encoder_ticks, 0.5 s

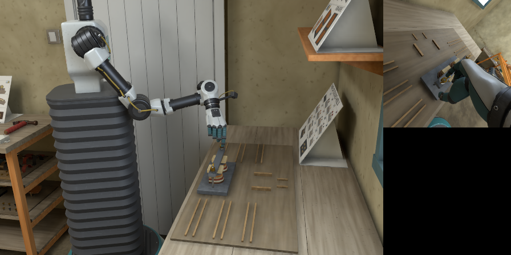R joints 28 -3 73 -40 -96 81, 515 -311 923, 0 0 -100, 8 -100 0, 30, tips 15 14 124, 16 75 125, 7 43 74, -10 40 66, -21 39 59. Torso joints 440. Base. Camera 261 -1741 1486, 9 94 -32, 99 -11 -4
2367,2011,2879,1590,951,2966,30,15,14,124,16,75,125,7,43,74,-10,40,66,-21,39,59,440,0,0,2048

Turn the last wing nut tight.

2324,1954,2938,1548,985,2890,33,15,14,124,15,81,126,7,43,74,-10,40,66,-22,39,59,440,0,0,2048
